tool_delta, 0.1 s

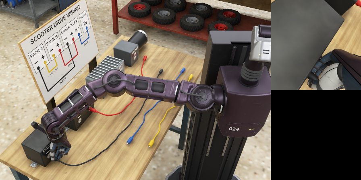R -322 1029 711, -31 82 -48, 43 57 70, 11, tips 13 29 104, 19 52 105, 6 53 105, -8 36 47, -18 35 43. Base. Camera 1072, 0 68 73, 100 0 0

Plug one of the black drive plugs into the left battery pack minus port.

R504500500500500500489t507539475i497479492m499480490r499500500l500500501 B500500500
